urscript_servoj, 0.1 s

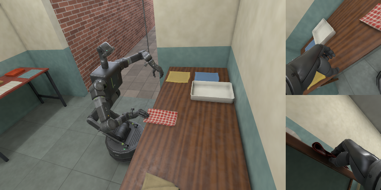R joints 42 41 -106 109 -76 -97 115, 420 -142 9, 94 0 -33, 33 0 94, 1, tips 16 36 125, 22 52 126, 3 52 127, -13 51 123, -27 49 109. L joints 91 61 -71 125 70 -88 55, 438 229 204, -8 4 -100, -99 9 8, 43, tips 15 -18 124, 21 -76 126, 4 -76 126, -13 -76 122, -28 -78 109. Torso joints 253. Base. Camera 829 -1100 986, -33 75 -58, 94 31 -13
servoj([0.7403, 0.7107, -1.8475, 1.8990, -1.3296, -1.6906, 2.0040]) # right
rq_move(252) # right
set_thumb([0.016, 0.036, 0.125]) # right
set_index([0.022, 0.052, 0.126]) # right
set_middle([0.003, 0.052, 0.127]) # right
set_ring([-0.013, 0.051, 0.123]) # right
set_little([-0.027, 0.049, 0.109]) # right
servoj([1.5944, 1.0627, -1.2319, 2.1749, 1.2262, -1.5445, 0.9671]) # left
rq_move(140) # left
set_thumb([0.015, -0.018, 0.124]) # left
set_index([0.021, -0.076, 0.126]) # left
set_middle([0.004, -0.076, 0.126]) # left
set_ring([-0.013, -0.076, 0.122]) # left
set_little([-0.028, -0.078, 0.109]) # left
set_torso([0.253])
set_base([0.000, 0.000, 0.0000])

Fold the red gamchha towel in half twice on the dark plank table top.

servoj([0.7749, 0.7419, -1.8281, 1.9790, -1.2702, -1.6558, 1.9602]) # right
rq_move(255) # right
set_thumb([0.020, 0.074, 0.106]) # right
set_index([0.019, 0.029, 0.115]) # right
set_middle([0.005, 0.039, 0.120]) # right
set_ring([-0.011, 0.043, 0.119]) # right
set_little([-0.027, 0.050, 0.109]) # right
servoj([1.5956, 1.0625, -1.2313, 2.1748, 1.2272, -1.5454, 0.9670]) # left
rq_move(141) # left
set_index([0.021, -0.076, 0.125]) # left
set_middle([0.004, -0.075, 0.126]) # left
set_little([-0.028, -0.077, 0.109]) # left
set_base([0.000, 0.000, -0.0001])
